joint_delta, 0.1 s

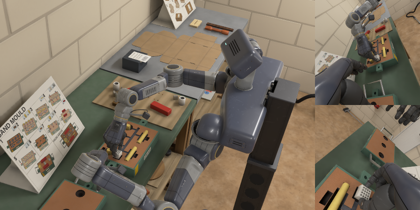R joints -5 81 -80 65 92 -61 -25, 452 198 942, 0 -1 -100, -1 100 -1, 14, tips 15 26 124, 15 65 125, 7 45 62, -10 43 56, -22 41 51. L joints 78 72 -43 75 107 -115 -64, 391 423 1063, 6 -16 -98, -34 92 -17, 96, tips 15 12 123, 21 -106 124, 4 -106 125, -13 -107 122, -28 -104 102. Torso joints 551. Base. Camera -111 1221 2109, 29 -74 -61, -91 -41 7

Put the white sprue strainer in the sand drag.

R498501499500499498499486t501512497i502488497m500499501r500499500l501500500 B500500500
